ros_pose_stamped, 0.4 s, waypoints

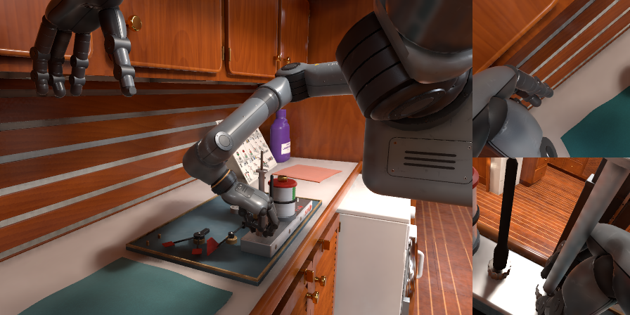R 380 -56 66, 0 -32 -95, -99 -11 4, 18, tips 16 30 123, 25 66 125, 6 64 124, -13 40 60. L 429 336 397, 1 0 -100, -100 0 -1, 96, tips 17 13 122, 29 -106 123, 6 -107 125, -18 -107 121. Base. Camera 48 630 390, 49 -85 -20, -87 -50 -1
right_pose: {position: {x: 0.3797, y: -0.0558, z: 0.0661}, orientation: {x: 0.736, y: -0.658, z: 0.107, w: 0.122}}
right_gripper: {position: 0.0181}
right_thumb: {thumb_x: 0.0160, thumb_y: 0.0301, thumb_z: 0.1230}
right_index: {index_x: 0.0252, index_y: 0.0656, index_z: 0.1247}
right_middle: {middle_x: 0.0056, middle_y: 0.0639, middle_z: 0.1236}
right_ring: {ring_x: -0.0133, ring_y: 0.0403, ring_z: 0.0601}
left_pose: {position: {x: 0.4285, y: 0.3358, z: 0.3969}, orientation: {x: -0.707, y: 0.707, z: -0.003, w: 0.001}}
left_gripper: {position: 0.0960}
left_thumb: {thumb_x: 0.0169, thumb_y: 0.0126, thumb_z: 0.1220}
left_index: {index_x: 0.0291, index_y: -0.1060, index_z: 0.1235}
left_middle: {middle_x: 0.0056, middle_y: -0.1069, middle_z: 0.1246}
left_ring: {ring_x: -0.0180, ring_y: -0.1070, ring_z: 0.1210}
base: {forward: 0.0000, left: 0.0000, turn_left: 0.000}

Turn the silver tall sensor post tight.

right_pose: {position: {x: 0.3810, y: -0.0586, z: 0.0651}, orientation: {x: 0.348, y: -0.924, z: 0.037, w: 0.152}}
right_gripper: {position: 0.0051}
right_thumb: {thumb_x: 0.0175, thumb_y: 0.0316, thumb_z: 0.1233}
right_index: {index_x: 0.0252, index_y: 0.0638, index_z: 0.1238}
right_middle: {middle_x: 0.0056, middle_y: 0.0650, middle_z: 0.1239}
right_ring: {ring_x: -0.0133, ring_y: 0.0413, ring_z: 0.0581}
left_pose: {position: {x: 0.4284, y: 0.3348, z: 0.3968}, orientation: {x: -0.707, y: 0.707, z: -0.003, w: 0.001}}
